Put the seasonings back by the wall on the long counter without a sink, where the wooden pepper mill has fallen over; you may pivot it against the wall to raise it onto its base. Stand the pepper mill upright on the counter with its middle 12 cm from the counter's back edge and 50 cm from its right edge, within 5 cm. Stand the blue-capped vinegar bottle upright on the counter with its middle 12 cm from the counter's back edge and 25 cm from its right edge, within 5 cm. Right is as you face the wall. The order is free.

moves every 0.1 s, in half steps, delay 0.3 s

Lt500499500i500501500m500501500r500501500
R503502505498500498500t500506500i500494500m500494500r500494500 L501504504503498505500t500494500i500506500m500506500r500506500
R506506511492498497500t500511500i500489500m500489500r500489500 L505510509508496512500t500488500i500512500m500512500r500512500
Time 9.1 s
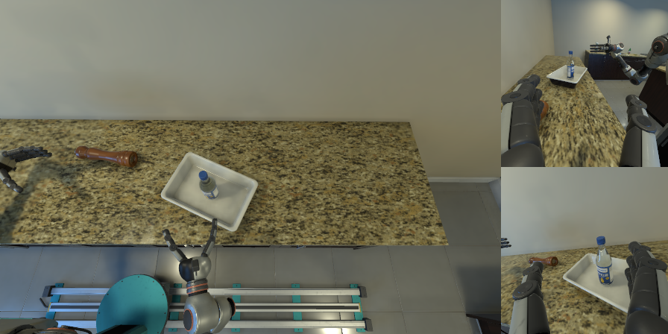C566 R454684276478507597597514521126t500425645i523574647m500574647r477574647e433739172 L306688328598507481481498402126t500576645i523426647m500426647r477426647e234725268

R507510519489496494500t500511500i500489500m500489500r500489500 L508514515513494520500t500488500i500512500m500512500r500512500
R508512524487496494500t500510499i500491499m500491499r500491499 L511518520518492525500t500490500i500511500m500511500r500511500
R512514526485498491500i500496499m500496499r500496499 L512520524521488530500t500493500i500511500m500511500r500511500
R514514527485496491500t500499500i500497500m500497500r500497500 L512524526523486534500t500494500i500511500m500511500r500511500
R515514529483496491500t500499500i500499500m500499500r500499500 L514526527524488537500t500494500i500504500m500504500r500504500
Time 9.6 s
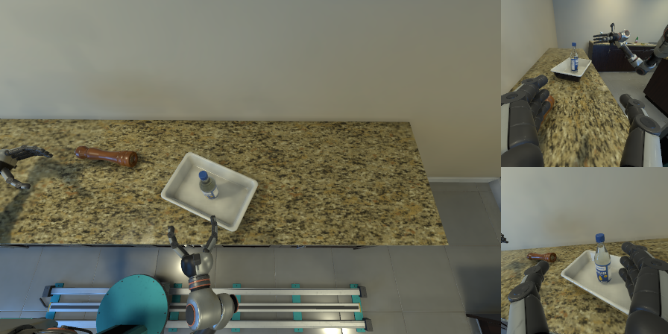C566 R455686280476515596597512522108t500436645i523561647m500561647r477561647e439735173 L307692331597522486485505401106t500563645i523440647m500440647r477440647e232722270

R514518535480496488500t500501500 L514528527524488537500t500493500i500504500m500504500r500504500
R516518537480496488500t500502500i500498500m500498500r500498500 L516528527524486537500i500499500m500499500r500499500
R516518537480494488500t500508501i500495501m500495501r500495501 L516526527526486537500t500495501i500506500m500506500r500506500
R514518535480494488500t500502500i500499500m500499500r500499500 L514526527526488537500t500501499i500502500m500502500r500502500
R514518535480496488500i500501500m500501500r500501500 L516526527524488537500t500498499i500500499m500500499r500500499
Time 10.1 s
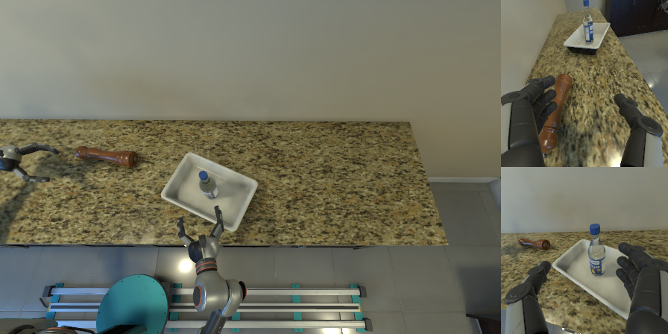C566 R459691289474533591597506525103t500438645i523558647m500558647r477558647e451725177 L311700339584553506492524403089t500555646i523448647m500448647r477448647e227714275

R515522533482496489500 L518528527524486537500t500487499i500505500m500505500r500505500e509478516
R513526533483496491500t500499499 L518530527525486535500t500498500i500499500m500499500r500499500
R509528530487498492500 L521536530523488532500t500495500i500503500m500503500r500503500
R506530525489498494500 L525544535521490532500t500503500i500498500m500498500r500498500
R503532519492498497500 L529552535516492525500
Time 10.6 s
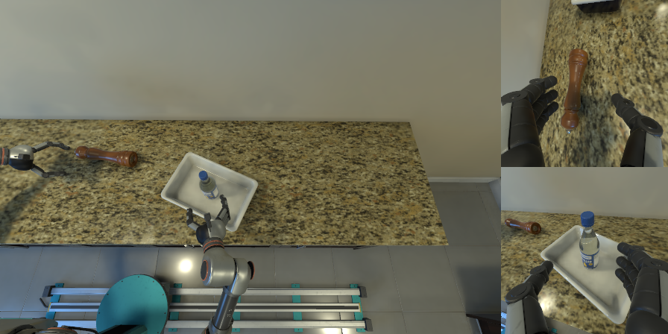C566 R463697298474551582596502529100t500440645i523558647m500558647r477558647e462713183 L315708347560574530492543410077t500548645i523453647m500453647r477453647e228707279

R502532514496500497500 L531556534511494516500
R500530512498500498500 L530554529
R498528510 L524548524502498502500
R497520506 L517534517
hold
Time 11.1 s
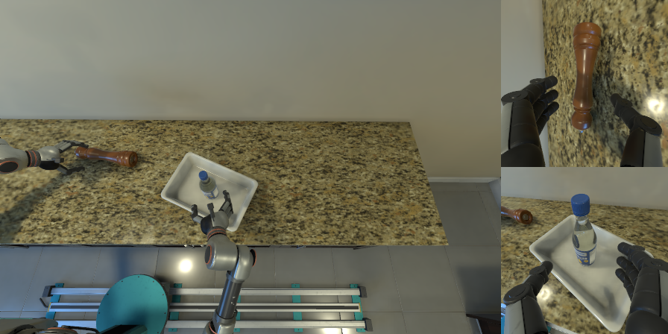C566 R464706303475557578595500531100t500440645i523558647m500558647r477558647e464711186 L323722357543579543488553416081t500550645i523451647m500451647r477451647e236705283

hold
hold
hold
R495518517t500504500i500497500m500497500r500497500 L507516509t500496500i500503500m500503500r500503500e512510498
R490534537t500506500i500495500m500495500r500495500 L515532519t500494500i500505500m500505500r500505500
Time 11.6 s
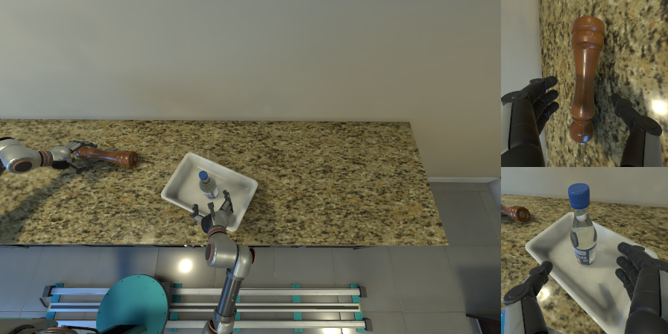C566 R464709304475557578595500531100t500440645i523558647m500558647r477558647e464712186 L325726359542579544488553416082t500550645i523451647m500451647r477451647e239706283

R486542546 L518540523t500495500
R485544550i500495500m500495500r500495500 L518538523i500505500m500505500r500505500
R486542546i500495500m500495500r500495500 L517536519i500505500m500505500r500505500
R487538540t500502500i500495500m500495500r500495500 L515532517i500505500m500505500r500505500
R488534534t500502500i500495500m500495500r500495500 L514528515t500498500i500505500m500505500r500505500
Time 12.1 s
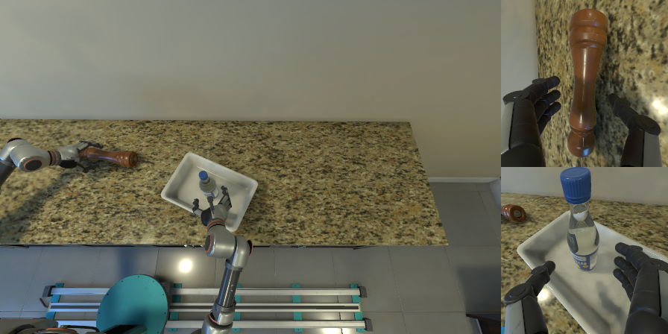C566 R461717314475557578595500531091t500445645i523553647m500553647r477553647e464712191 L329734363542580544488553416072t500546645i523456647m500456647r477456647e244708283

R491530531t500504500i500495500m500495500r500495500 L512524514t500496500i500505500m500505500r500505500
R491524527t500504500i500495500m500495500r500495500 L510520512i500505500m500505500r500505500
R492518521t500504500i500495500m500495500r500495500 L509516510t500496500i500505500m500505500r500505500
R496510510t500504500i500495500m500495500r500495500 L503510505t500495500i500505500m500505500r500505500
Rt500504500i500495500m500495500r500495500 Li500505500m500505500r500505500
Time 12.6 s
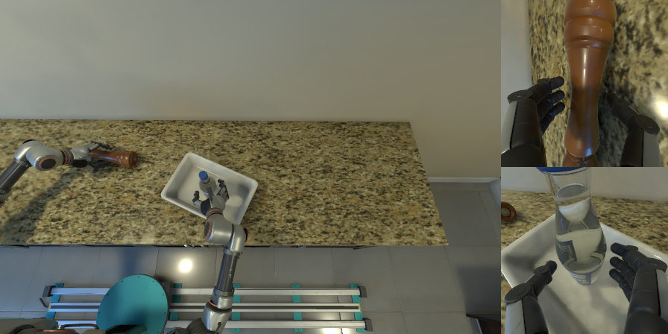C566 R458726323475557578595500531081t500448645i523546647m500546647r477546647e464714198 L332742367542579544488553416063t500543645i523463647m500463647r477463647e250708283

R500500500t500505500i500495500m500495500r500495500 L500500500500498500500t500495500i500505500m500505500r500505500
Rt500505500i500495500m500495500r500495500 Lt500495500i500505500m500505500r500505500
Rt500505500i500495500m500495500r500495500 Lt500495500i500505500m500505500r500505500
Rt500505500i500495500m500495500r500495500 Lt500495500i500505500m500505500r500505500
Rt500505500i500495500m500495500r500495500 Lt500494500i500505500m500505500r500505500
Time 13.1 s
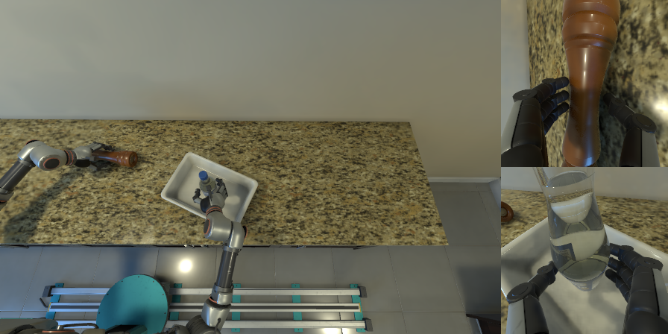C566 R458727325475557578595500531068t500453645i523539647m500539647r477539647e464714199 L333743368542579544489553416050t500537645i523469647m500469647r477469647e251708283

Rt500505500i500495500m500499500r500495500 Lt500499500i500505500m500505500r500505500
Rt500505500i500499500r500495500 Li500501500m500505500r500505500
Rt500512499i500495499m500494499r500495499 Lm500502500r500505500
Rt500524496i500488498m500487498r500488498 Lm500500499r500505500
Rt500533491i500482496m500481496r500483496 Li500501500m500501500r500501500
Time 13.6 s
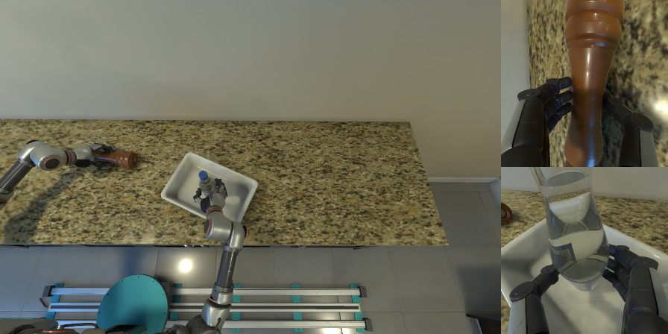C566 R458727325475557578595500531061t500458645i523535647m500537647r477535647e464714199 L333743368542579544489553416042t500536646i523473647m500476647r477476647e251708283

Rr500483496 Lt500486497i500507498m500507498r500505498
Rt500533490i500481496m500479496r500481496 Lt500474492i500514496m500513496r500511496
Lt500465487i500518494m500517494r500516494
Lt500467488i500517495
Li500518495m500517495r500516495
hold
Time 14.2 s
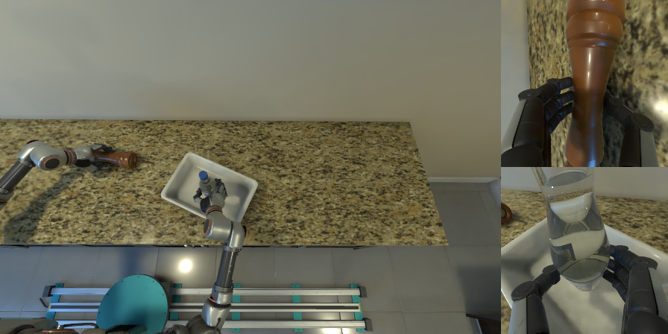C566 R458727325475557578595500531057t500461645i523533647m500535647r477534646e464714199 L333743368542579544489553416039t500534645i523475646m500478646r477479646e251708283

L500496498
L500494498
hold
hold
hold
R500488500 L498476500
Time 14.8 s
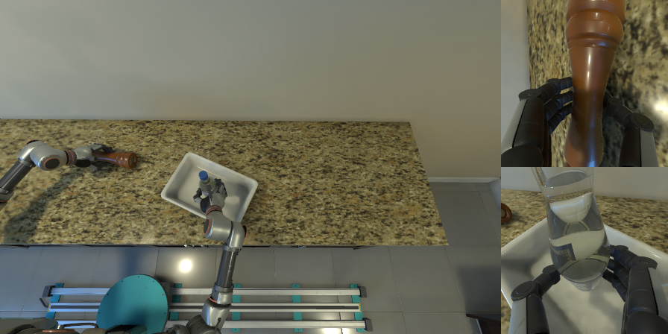C566 R458727325475557578595500531057t500461645i523533647m500535647r477534646e464714199 L333743368542579544489553416038t500533645i523475646m500478646r477480646e251708283

R500478500 L498454500e497488504
R500466498 L498434498502502500500
R499458496 L499422496506504503500
R499448496 L497416495516512511500
R499444496 L497424493525518518500
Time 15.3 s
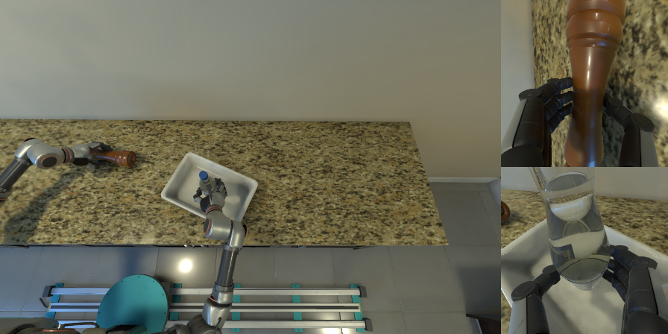C566 R458725325475558578595500531057t500461645i523533647m500535647r477534647e465713199 L333735368542579544488553416038t500533645i523475647m500478646r477480646e250705284

R496442499 L499444496531522523500e477460514
R489440504 L501464494532524526500e469454513
R482438513 L497474493530524525500e465446514
R472440520 L495474493530522525500e467438515
R465448529 L495472493530522527500e473432514
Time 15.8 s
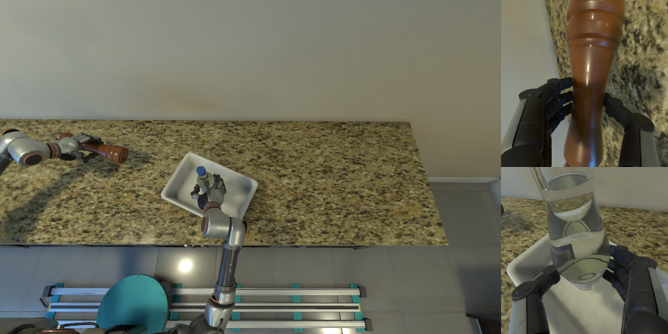C566 R457711325475557578595500531057t500461645i523533647m500535647r477534647e469705202 L333718368537574556465567435038t500533645i523475647m500478646r477480646e245694288

R458456533500498500500 L495470491530522529500e478432510
R455466537e506470546 L496470489529520531500e486424510
R453474539 L496470489529518533500e494420509
R451482540500498500500 L496468487529518533500e499416506
R451486538e495502532 L496468487527518535500e506410503
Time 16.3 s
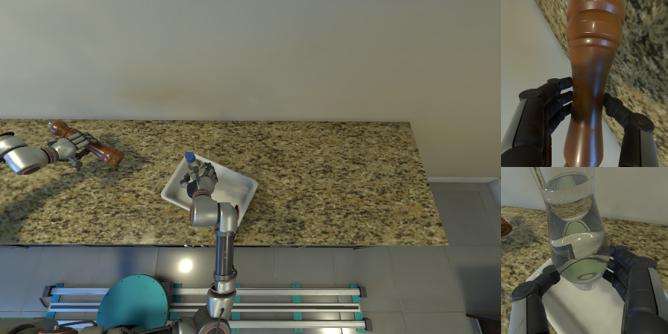C566 R448700333474558577595500531057t500461645i523533647m500535647r477534647e472695212 L332712367532566568438569462038t500533645i523475647m500478646r477480646e238676292

R451492536502498500500e481516554 L494468485524516537500e514406500
R455494537 L494464485526514537500e521406495
R457496535500498500500 L495464483526514537500e528404491
R460496532 L495466483522512536500e537404486
R463498526 L495468483520510536500e544408481
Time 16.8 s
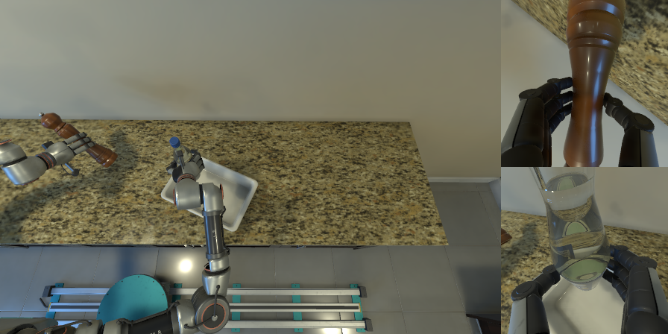C566 R435698345473558577595500533057t500461645i523533647m500535647r477534647e468697227 L331704364524555580414550491038t500533645i523475647m500478646r477480646e240652292

R465498525 L495468483521508534500e548416478
R468498523500498500500 L494470485517508531500e549426476
R470496521 L494474485515506529500e544440477
R472496520 L496478487514504525500e534458481
R477496516 L496482487511504520500e522474488
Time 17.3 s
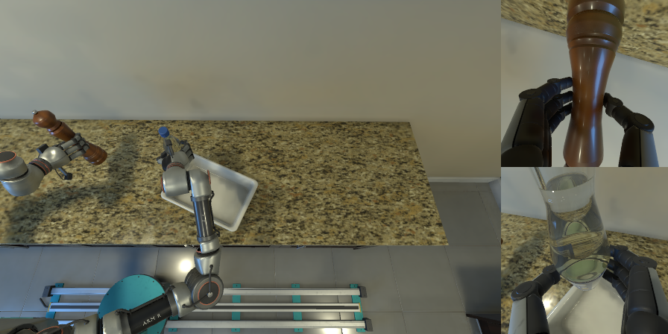C566 R425699355473559576594500534057t500461645i523533647m500535647r477534647e462700239 L330695360516542589402516510038t500533645i523475647m500478646r477480646e251628287

R485496508 L497488491506502511500e511486494
hold
hold
L498496498
L498496498
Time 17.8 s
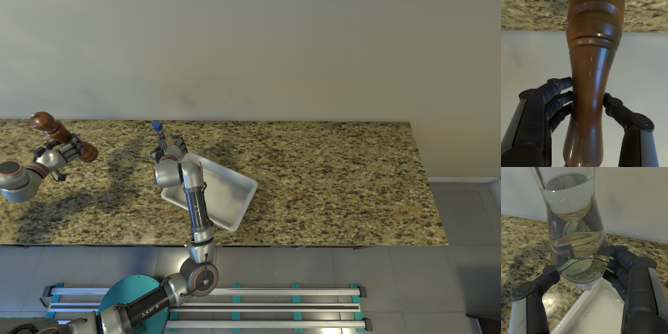C566 R420699359472559576594500534057t500461645i523533647m500535647r477534647e459701243 L329692359513536592401500514038t500533645i523475647m500478646r477480646e256622284

hold
R499492496 L497498495m500518494r500515494
R499490494
hold
hold
hold
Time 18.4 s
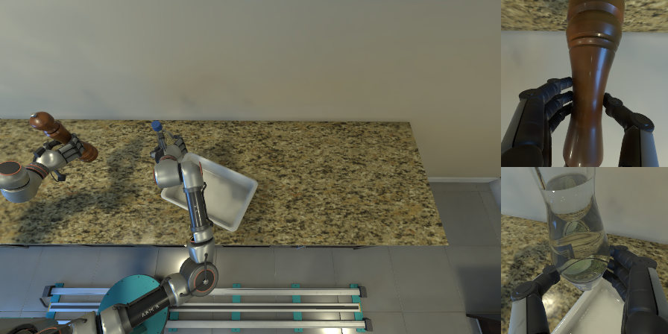C566 R420699359472559576594500534057t500461645i523533647m500535647r477534647e459701243 L329692359513536592401500514038t500533645i523475647m500478646r477480646e256622284

L499498496 B500499500
B500496500
B500491500
B500486500
B500481500
B500476500
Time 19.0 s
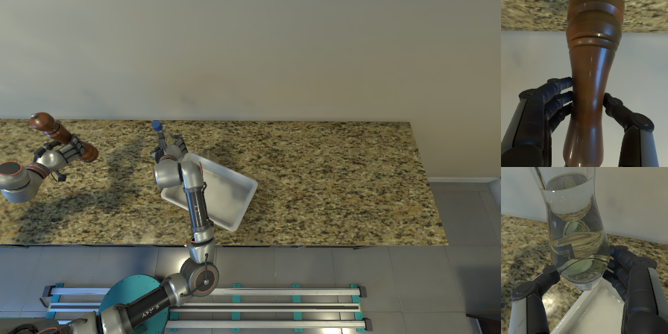C566 R421698359472559576594500534057t500461645i523533647m500535647r477534647e461701243 L330692359513536592401501514038t500533645i523475647m500478646r477480646e258622284

B500472500
B500468500
B500464500
B500459500
B500455500
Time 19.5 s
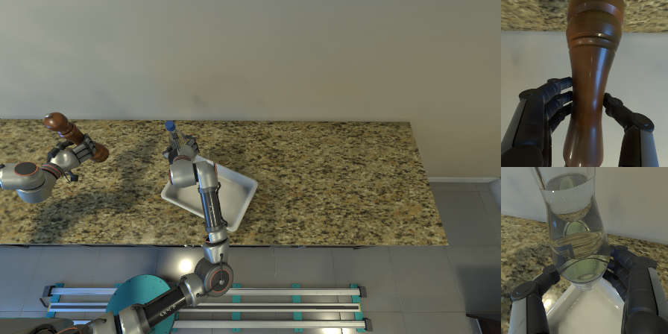C566 R435698359472559576594500534057t500461645i523533647m500535647r477534647e475701243 L344692359513536592401501514038t500533645i523475647m500478646r477480646e272622284

B500452501
B500449501
B500445500
B500442500
B500439500
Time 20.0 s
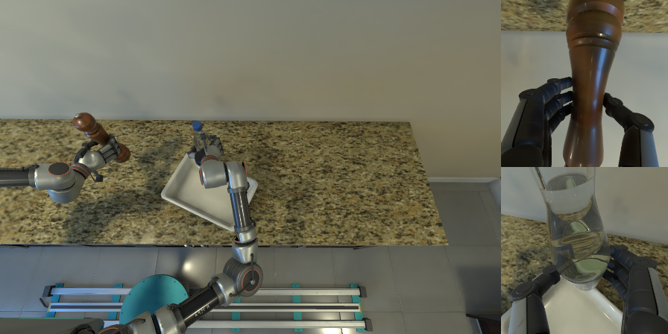C566 R460699359472559576594500534057t500461645i523533647m500535647r477534647e500701244 L369692359513536592401500514038t500533645i523475647m500478646r477480646e297622284

B500436500
B500434500
B500432501
B500430501
B500429500
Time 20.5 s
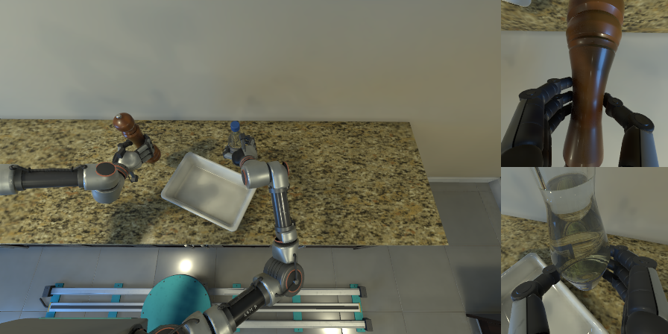C566 R495699359472559576594500534057t500461645i523533647m500535647r477534647e534701244 L403692359513536592401500514038t500533645i523475647m500478646r477480646e331622284

B500428500
B500427500
B500426500
B500426500
B499426501
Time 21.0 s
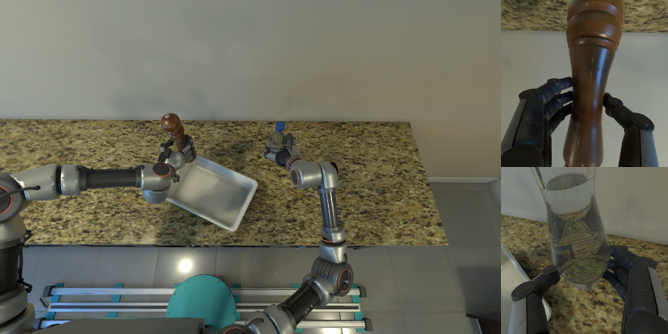C566 R534699359472559576594500534057t500461645i523533647m500535647r477534647e573701244 L443692359513536592401500514038t500533645i523475647m500478646r477480646e370622284

B499426501
B500427500
B500428500
B500430500
B500431500
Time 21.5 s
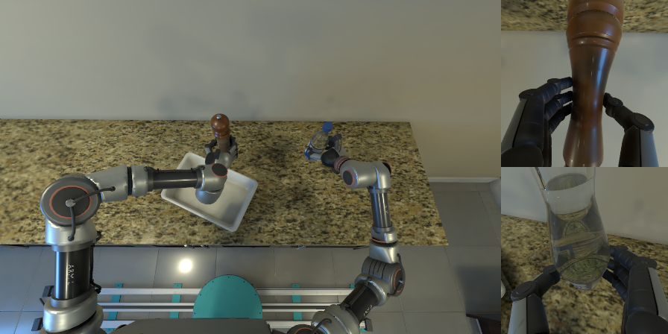C566 R575698359472559576594500534057t500461645i523533647m500535647r477534647e614701244 L483692359513536592401500514038t500533645i523475647m500478646r477480646e411622284

B500433500
B500435501
B499438501
B499440500
B500443500
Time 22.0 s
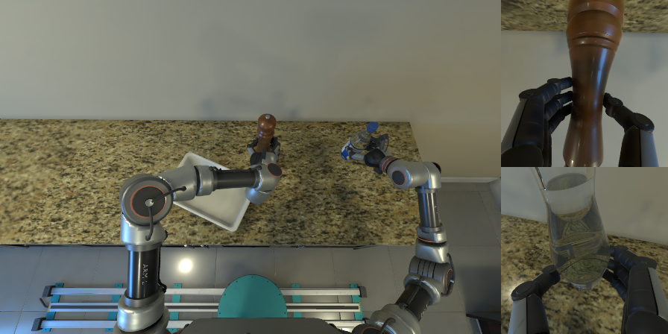C566 R612699360472559576594500535057t500461645i523533647m500535647r477534647e652701245 L521692359513536592401500513038t500533645i523475647m500478646r477480646e449622284

B500446500
B500450500
L496496497 B500454500
B500458500
B500461500
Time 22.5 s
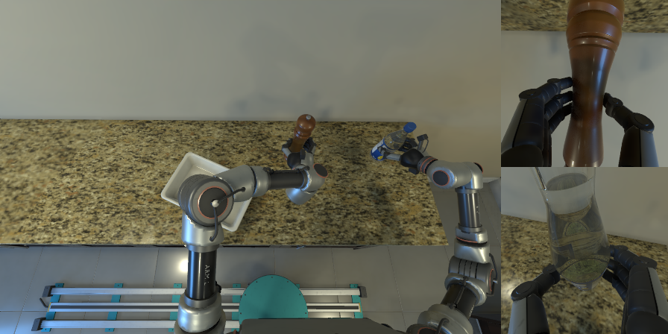C566 R643699360472559576594500535057t500461645i523533647m500535647r477534647e683701245 L552692359513536592401500513038t500533645i523475647m500478646r477480646e479622284

B499465501
B499470501
B500474500
B500479500
B500484500
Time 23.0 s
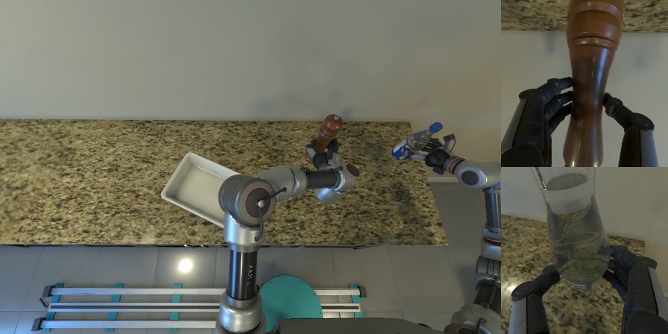C566 R664699360472559576594500535057t500461645i523533647m500535647r477534647e703701245 L572692359512536592401500513038t500533645i523475647m500478646r477480646e500622284

B500488500
B500492500
hold
hold
hold
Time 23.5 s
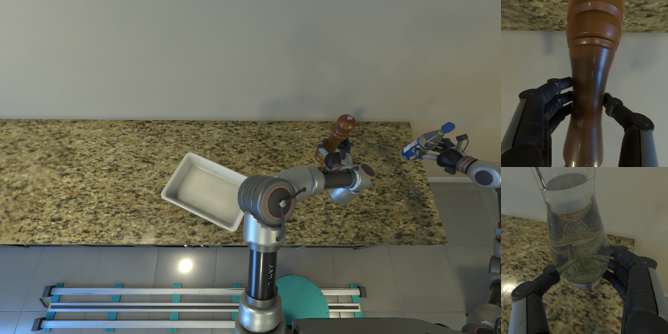C566 R672699360472559576594500535057t500461645i523533647m500535647r477534647e712701245 L581692359512536592401500513038t500533645i523475647m500478646r477480646e508622284

hold
hold
hold
R487502514 L503504517500502500500
R472508534 L505512539500506500500
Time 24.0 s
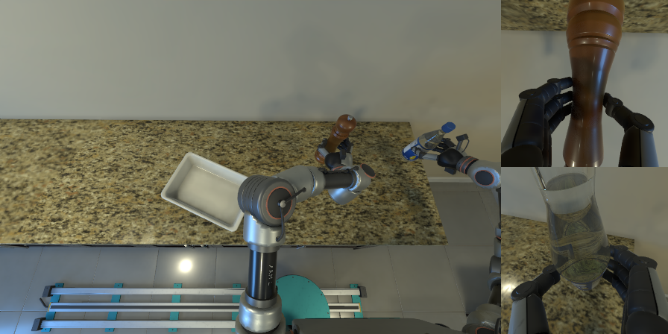C566 R672699360472559576594500535057t500461645i523533647m500535647r477534647e712701245 L580692359513536592401500513038t500533645i523475647m500478646r477480646e508622284

R461516550 L507520556500508500500
R455518559 L509524566500510500500
R450524565 L512530571500512500500e522536514
R450526567502500500500 L514532573500512498500e533534512
R453532563 L513536567500512498500e530542513
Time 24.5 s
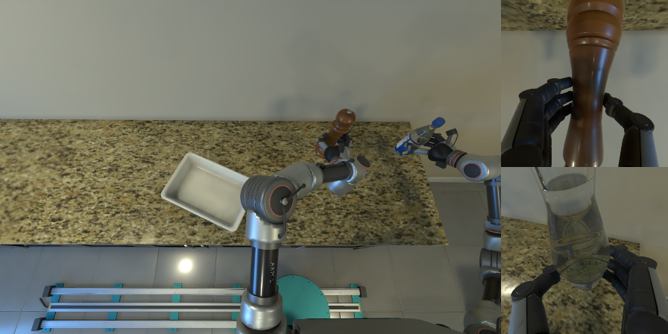C566 R664703371472559576594500535057t500461645i523533647m500535647r477534647e704703254 L582696371517537591402500518038t500533645i523475647m500478646r477480646e510628287

R456536557 L510542559500510500500
R462542546 L506546548500508500500
R472544536 L504546535500506500500
R482546521 L505546519500506500500
R488544508 L505542509t500469490i500519494m500519493
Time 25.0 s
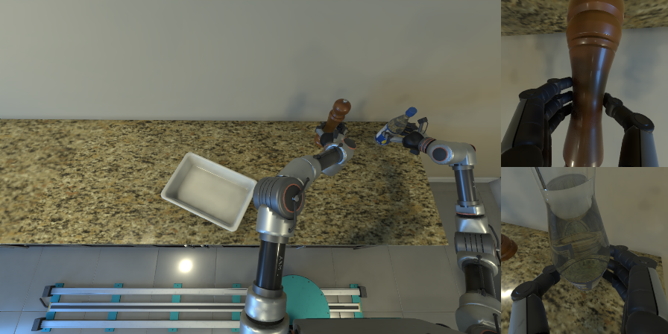C566 R651715389471559576594500535057t500461645i523533647m500535647r477534647e689706267 L586710391526537589404501528038t500533645i523475647m500478646r477480646e518641290

R496538501 L502536502
R498530498 L501530496
R499522496 L499524496
R499516496e493516495 L499516496
Re492512497 L499506496
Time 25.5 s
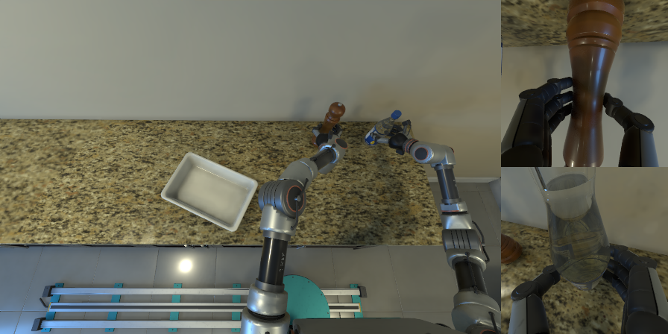C566 R649727392471559576594500535057t500461645i523533647m500535647r477534647e685710268 L587720393528537588405501530038t500533645i523475647m500478646r477481646e521652292

R501500496
hold
hold
R500502500t500525494i500486497m500485497r500486497 Lt500476493i500514495m500514495r500511496
R500500500t500509499i500495499m500495499r500495499 Lt500492499i500505499m500505499r500504499
R500498498t500499500i500501500m500501500r500501500 L500504498t500501500i500499500m500499500r500499500
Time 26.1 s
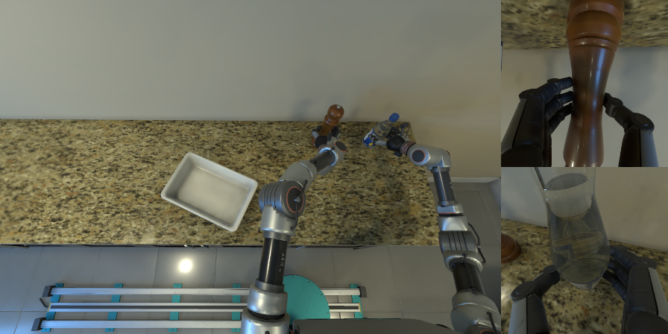C566 R649729392471558576594500535057t500461645i523533647m500535647r477534647e683712268 L587722393528537589404501530038t500533645i523475647m500478646r477481646e521653292

R500496498t500499500i500501500m500501500r500501500 L500502498t500501500i500499500m500499500r500499500
Rt500499500i500502500m500502500r500502500 L500500498500500500500t500502500i500498500m500498500r500498500
R500494498t500498500i500502500m500502500r500502500 L499498496t500502500i500498500m500498500r500498500
R504494487t500495500i500507500m500506500r500508500 L494496485t500505500i500493500m500493500r500493500
R509494471t500488500i500515500m500511500r500513500 L491494470t500511500i500487500m500485500r500480500
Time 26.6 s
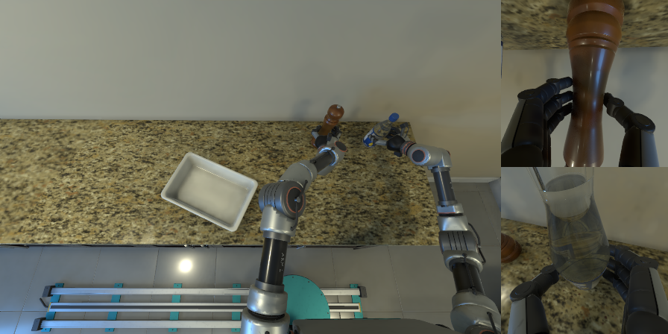C566 R649729392471558576594500535062t500458645i523535647m500537647r477535647e683712268 L587722393528537589404501530042t500536645i523473647m500476646r477478646e521653292

R516492456t500485500i500520499m500515500r500517500 L487490455t500515500i500483500m500481500r500472499
R521488447t500482500i500519500m500518500r500518500 L483488444498500500500t500518500i500481500m500479500r500475499
R525482435t500483500i500516500m500517500r500518500 L479480434493500503500t500517500i500482500m500481500r500482500
R529472426496498499500t500489500i500510500 L477470423487500504500t500511500r500491500
R529462424494498497500 L477460423483500505500t500505499
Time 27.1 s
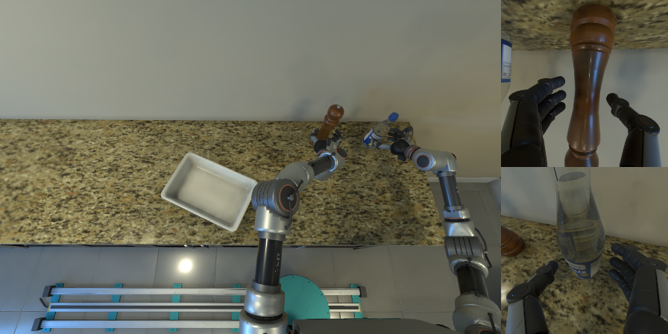C566 R653726383472558576594500535090t500445645i523555647m500552647r477552647e691713261 L584720383528537589405501530074t500549645i523457647m500457647r477453646e514647292

R526456429494500497500 L479452430478500508500t500499500
R522454441494500499500 L482452440474500510500
R519456450492498499500 L486456451474500508500t500499500e507412461
R515460460492498499500 L491462460476500508500e548400445
R514464468 L491468468481500507500e589396428
